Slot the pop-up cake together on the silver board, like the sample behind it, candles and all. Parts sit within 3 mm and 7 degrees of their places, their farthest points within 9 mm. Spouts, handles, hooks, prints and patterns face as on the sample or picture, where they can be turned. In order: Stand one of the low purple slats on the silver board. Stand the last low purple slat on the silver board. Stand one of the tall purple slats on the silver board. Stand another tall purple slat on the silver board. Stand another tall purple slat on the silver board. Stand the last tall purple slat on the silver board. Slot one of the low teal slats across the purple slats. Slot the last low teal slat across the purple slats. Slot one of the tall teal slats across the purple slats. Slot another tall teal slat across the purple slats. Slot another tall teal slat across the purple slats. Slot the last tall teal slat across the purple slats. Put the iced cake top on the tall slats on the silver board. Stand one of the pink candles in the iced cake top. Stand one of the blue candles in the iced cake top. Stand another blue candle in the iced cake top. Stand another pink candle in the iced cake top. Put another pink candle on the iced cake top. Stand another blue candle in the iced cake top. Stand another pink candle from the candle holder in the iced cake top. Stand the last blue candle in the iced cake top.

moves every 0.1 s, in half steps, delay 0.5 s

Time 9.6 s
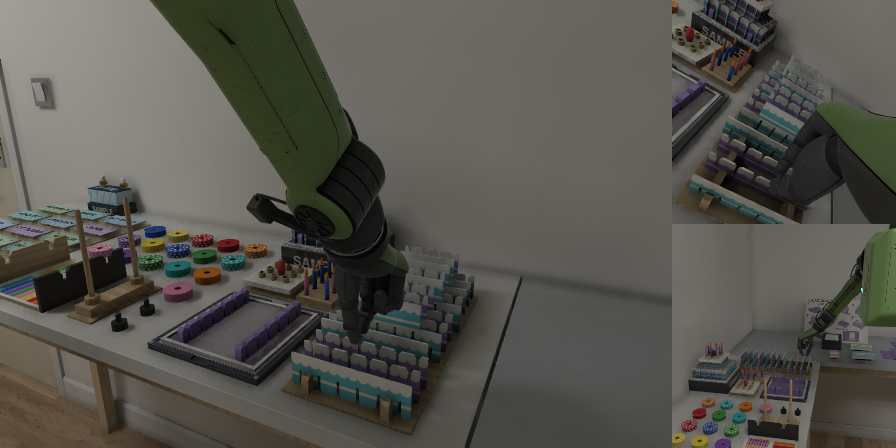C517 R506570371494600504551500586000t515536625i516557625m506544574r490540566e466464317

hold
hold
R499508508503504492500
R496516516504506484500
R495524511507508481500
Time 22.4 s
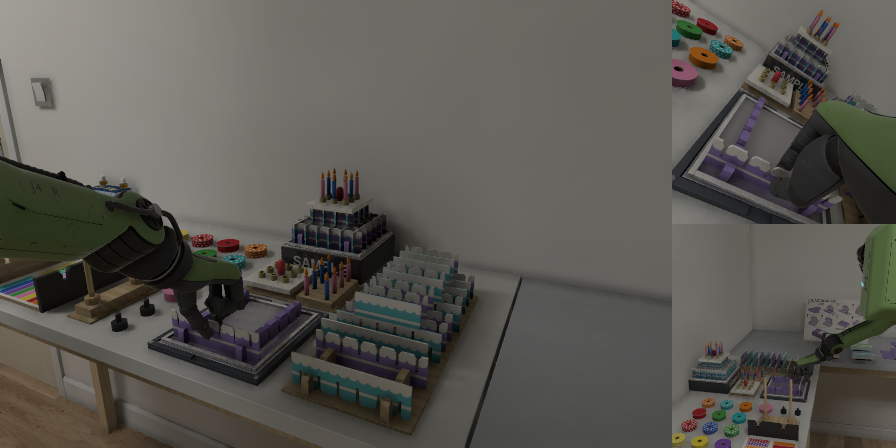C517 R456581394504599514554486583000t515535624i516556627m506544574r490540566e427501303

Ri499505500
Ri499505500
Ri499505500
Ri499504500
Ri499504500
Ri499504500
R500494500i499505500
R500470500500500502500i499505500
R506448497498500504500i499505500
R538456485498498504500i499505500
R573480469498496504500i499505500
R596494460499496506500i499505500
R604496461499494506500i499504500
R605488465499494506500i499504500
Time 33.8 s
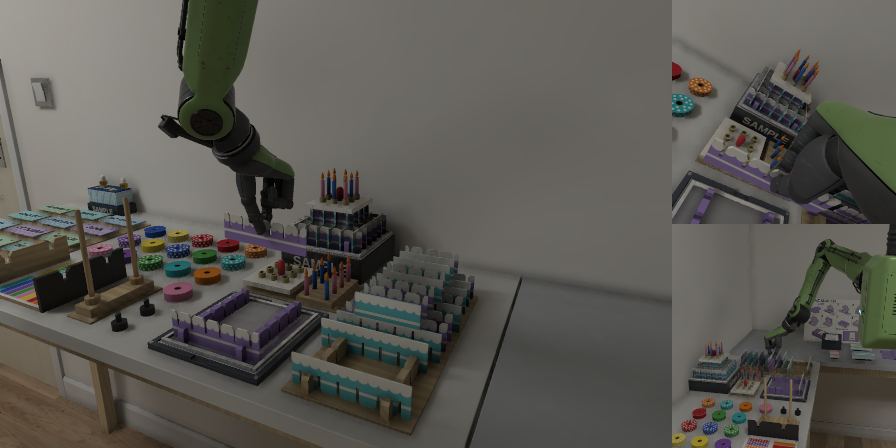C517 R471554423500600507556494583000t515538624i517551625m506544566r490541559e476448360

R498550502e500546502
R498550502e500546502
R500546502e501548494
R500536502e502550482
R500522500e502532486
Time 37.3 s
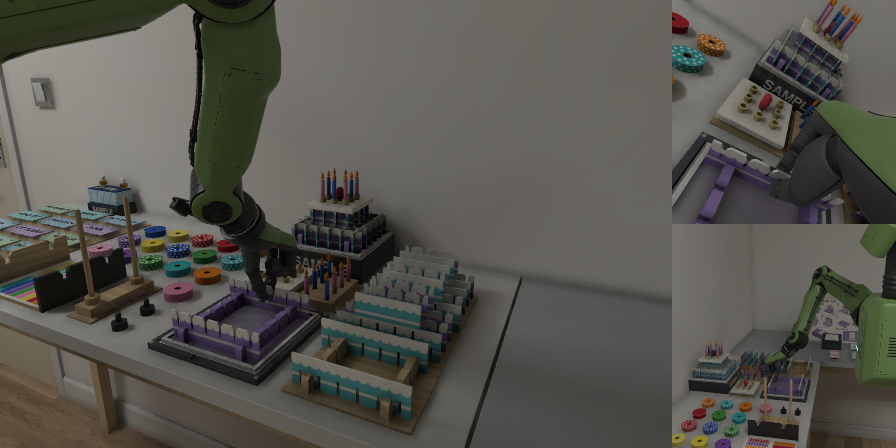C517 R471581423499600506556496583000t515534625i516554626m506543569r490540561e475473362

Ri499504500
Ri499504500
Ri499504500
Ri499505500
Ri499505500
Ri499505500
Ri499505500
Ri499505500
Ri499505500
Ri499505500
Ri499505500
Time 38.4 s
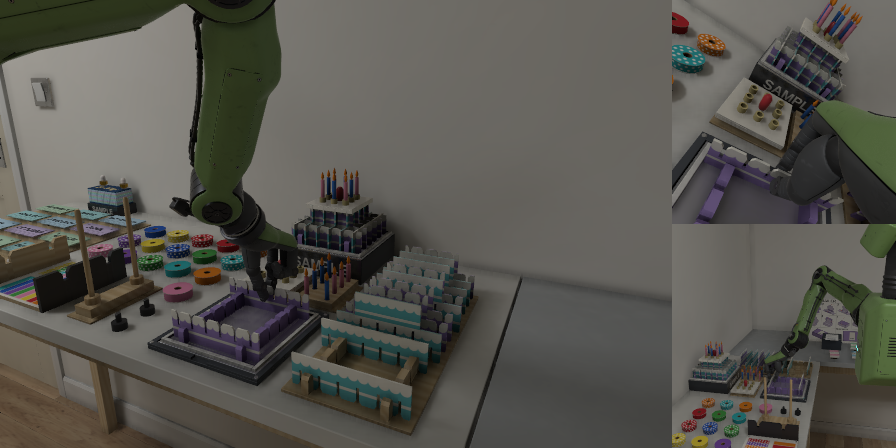C517 R471581423499600506556496583000t515536625i516555626m506543574r490540566e475473362

Ri499504500
Ri499504500
Ri499505500
Ri499505500
Ri499505500
Ri499505500
Ri499505500
Ri499505500
Ri499504500
Ri499504500
Ri499505500
Ri499505500
Ri499505500
Ri499505500
Ri499505500
Ri499505500
Ri499504500
Ri499504500
Ri499505500
Ri499505500
Ri499505500
Ri499505500
Ri499505500
Ri499505500
Ri499504500
Ri499504500
Ri499504500
Ri499505500
Ri499505500
Ri499505500
Ri499505500
R500494500i499505500e500494498
R500488500i499505500e500488498
R500488500i499505500e500488498
Ri499505500
Ri499505500
Ri499504500
Ri499504500
Ri499505500
Ri499505500
Ri499505500
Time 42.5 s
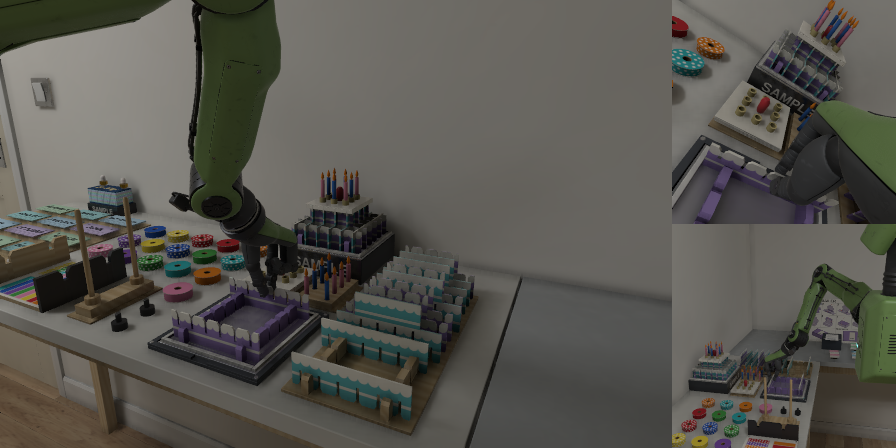C517 R471579423499600506556495583000t515536625i516555627m506543574r490540566e475471362

Ri499505500
Ri499505500
R498498500i499505500
R498480500507502493500i499504500
R498456498516502486500i499504500
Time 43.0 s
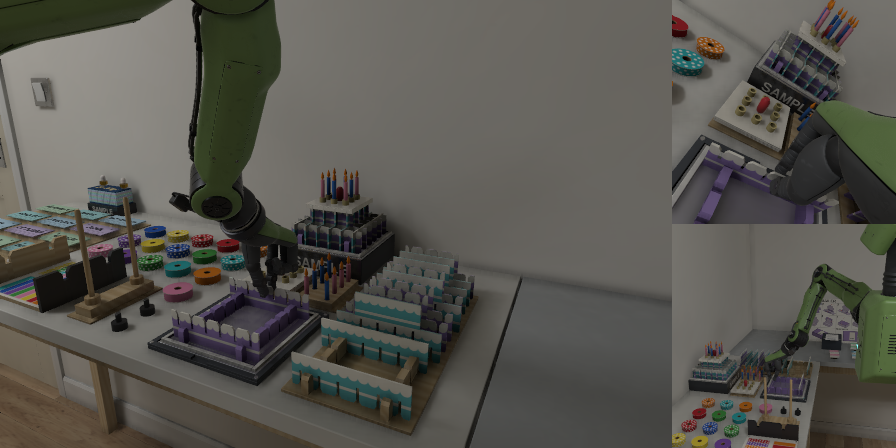C517 R472579423499600506556495583000t515536625i516555627m506543574r490540566e475471362

R516452502516504482500i499505500
R541464507510504481500i499505500
R572482517504502486500i499505500
R590498524499500494500i499505500
R602502525496500498500i499505500
R602496521496498498500i499505500
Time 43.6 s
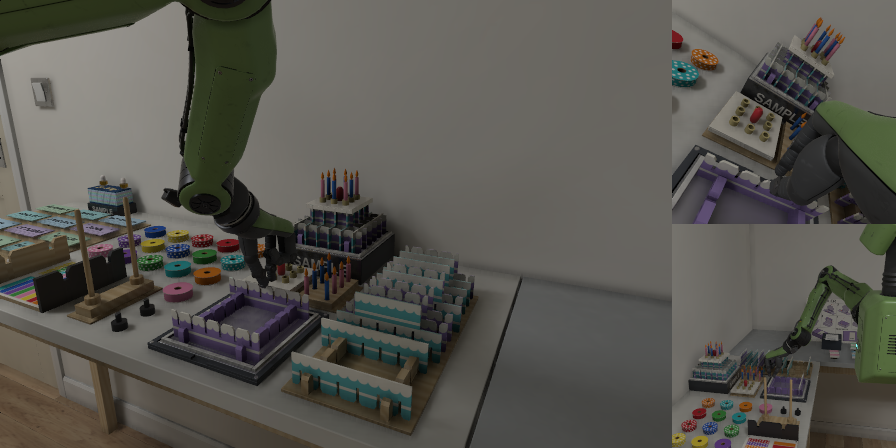C517 R472574424506599513556486582000t515536625i516555626m506543574r490540566e476473355

R600486521496498498500i499504500
R598478521496498498500i499504500
R596470522496498498500i499505500
R592462522494498499500i499505500
R590454524496498499500i499505500
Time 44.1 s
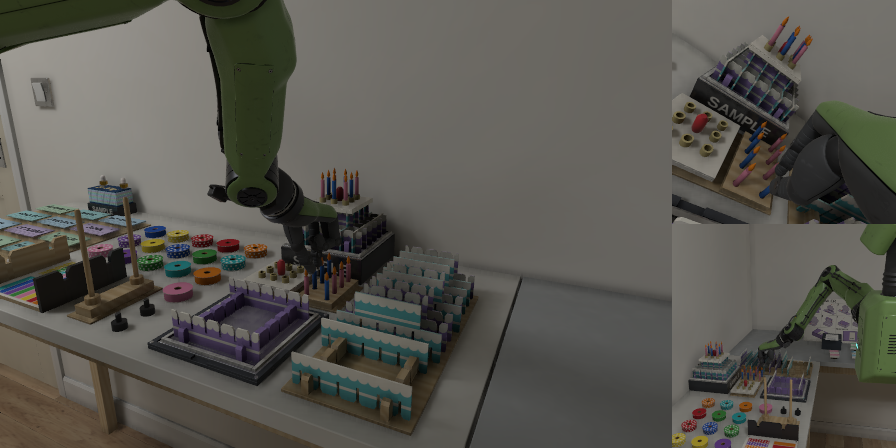C517 R493571428514598514555481581000t515536625i516555627m506543574r490540566e476473353

R584446523496498498500i499505500
R578438524496498498500i499505500
R571430525496498498500i499505500
R559430526496496499500i499504500
R547432524496496499500i499504500
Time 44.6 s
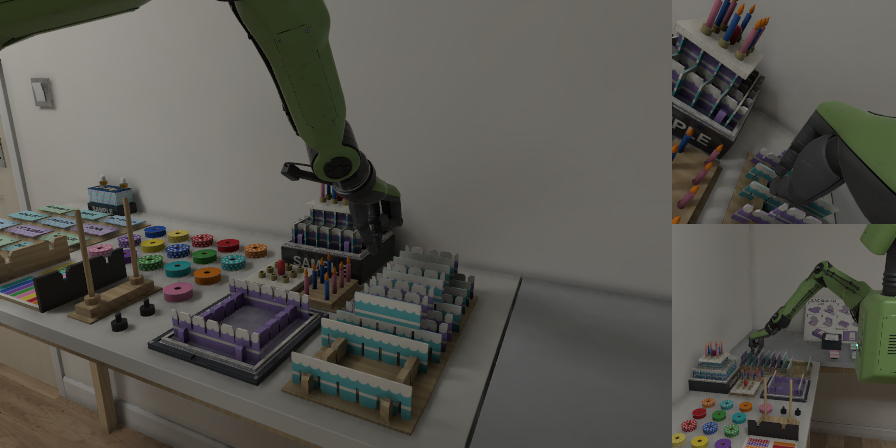C517 R518563434515598510553483583000t515536625i516555627m506543574r490540566e475468362

R536440521i499505500
R526452517498498498500i499505500
R515470510i499505500
Ri499505500
Ri499505500
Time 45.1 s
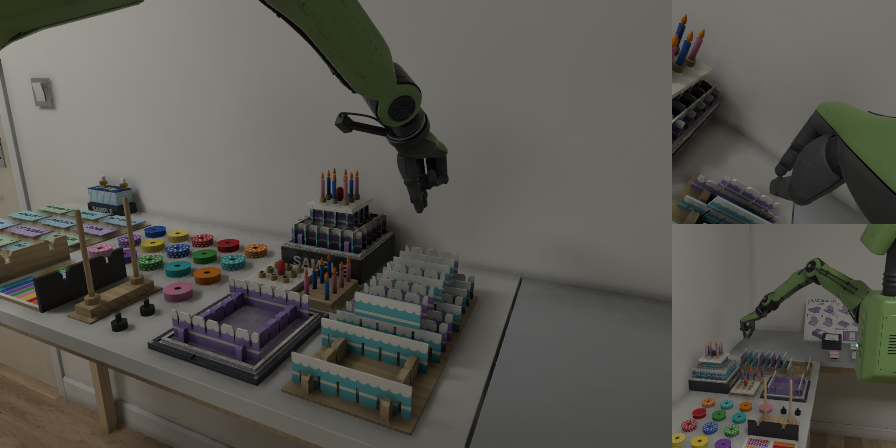C517 R536546440515599507551486585000t515536625i516555627m506543574r490540566e472465372

Ri499505500
Ri499504500
Ri499504500
R500508500i499505500e500508502
R500522500i499505500e500522502
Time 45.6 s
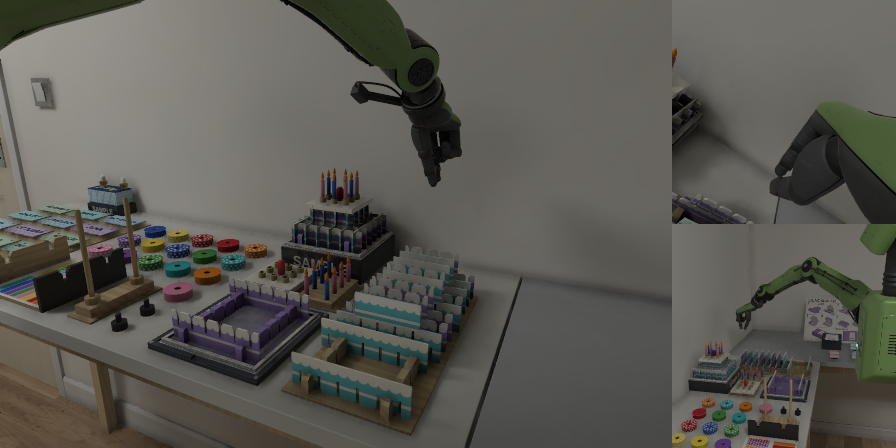C517 R541538443516599506550487586000t515536625i516555627m506543574r490540566e471464377

R500538500i499505500e500538502
R500550500i499505500e500546502
R502560502i499505500e499552504
R500556502i499505500e499550504
R500550502i499504500e500548502
R500546500i499504500e500546500
R502548500i499505500e500548502
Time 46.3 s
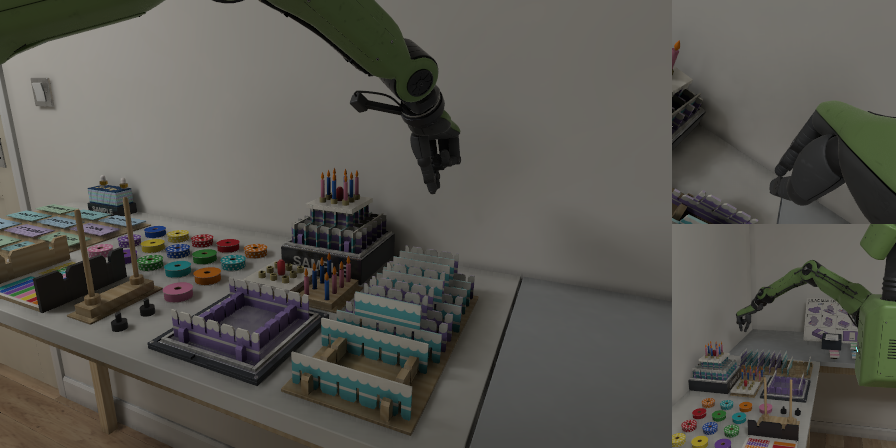C517 R541542443516599506550487586000t515536625i516555627m506543574r490540566e471468377

R502546500i499505500e500546502
R500542500i499505500e500546500
R500530500i499505500e500538498
R500514500i499505500
Ri499505500
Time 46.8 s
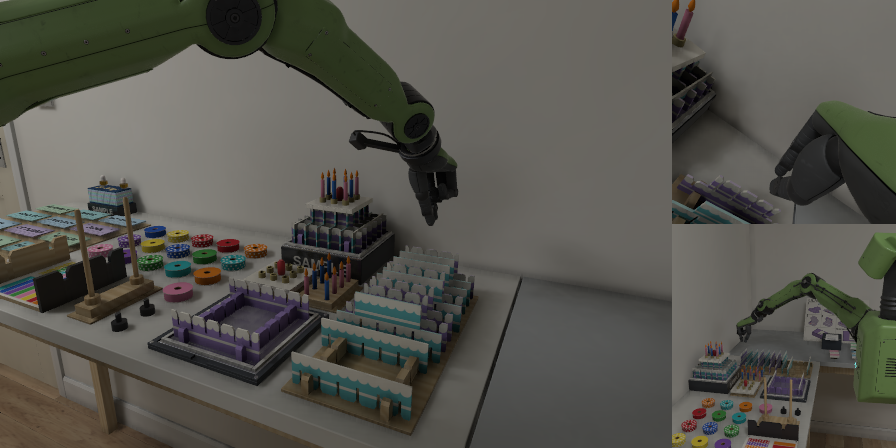C517 R541556443516599505550487585000t515536625i516555626m506543574r490540566e471481378

Ri499504500
Ri499504500
R500502500i499505500
Ri499505500
Ri499505500
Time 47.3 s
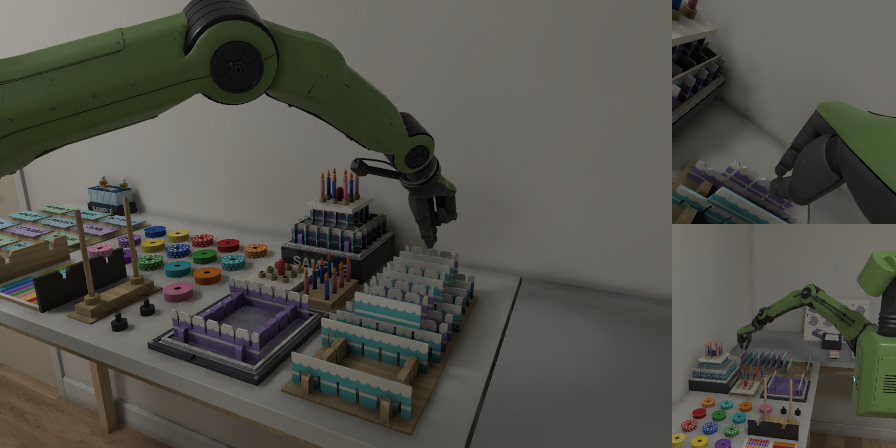C517 R541565443516599506550487586000t515536625i516555627m506543574r490540566e471491377

Ri499505500
Ri499505500
Ri499505500
Ri499504500
Ri499504500
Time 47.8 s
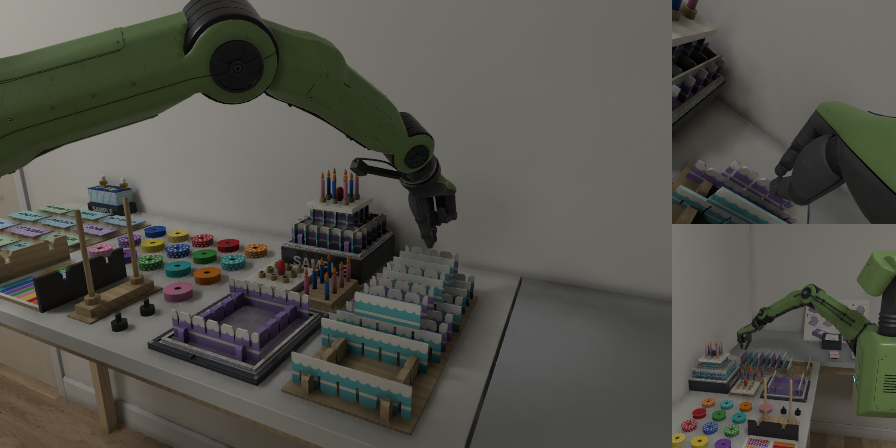C517 R541565443516599506550487585000t515536625i516555627m506543574r490540566e471491377

Ri499505500
Ri499505500
R500502500500500500500i499505500
R500516502498502500500i499505500
R500532502496504498500i499505500
R500536502496504498500i499505500
R500528500496504498500i499504500
R500516500i499504500
Ri499505500
Ri499505500
Ri499505500
Ri499505500
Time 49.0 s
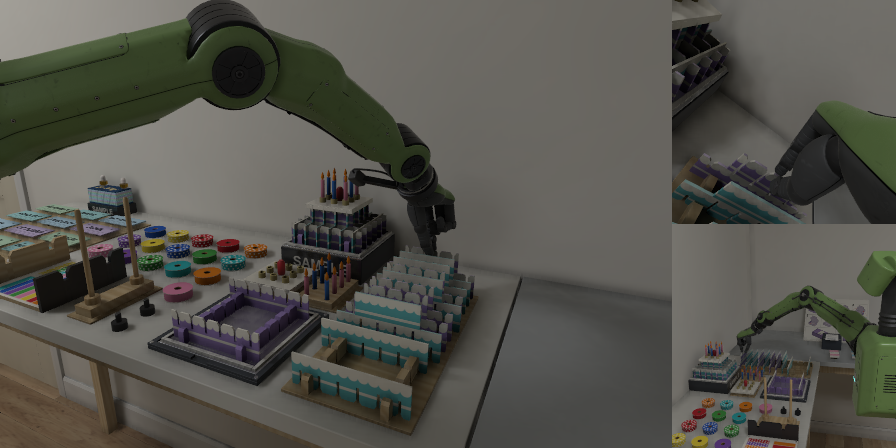C517 R541570443517598503552488585000t515536625i516555627m506543574r490540566e471493380

Rt500507500i501495499
hold
hold
Rt501505498i501492498m500500499r500500499
Rt501506497i501491497m500500497r500500497
hold
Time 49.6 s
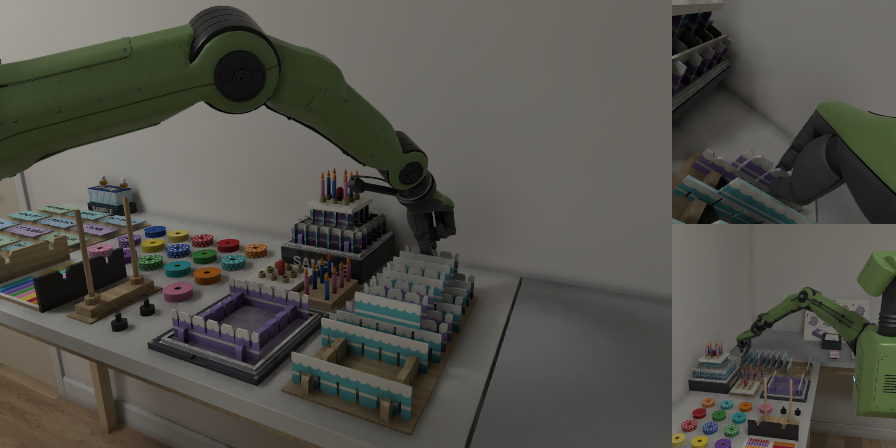C517 R541572443518598502553488584000t515536625i516555627m506543574r490540566e471494381

Ri501493498m500500497r500500497
Rm500500497r500500497
R500492500
R500482500m500500497r500501498e500484500
R500470500e500470500
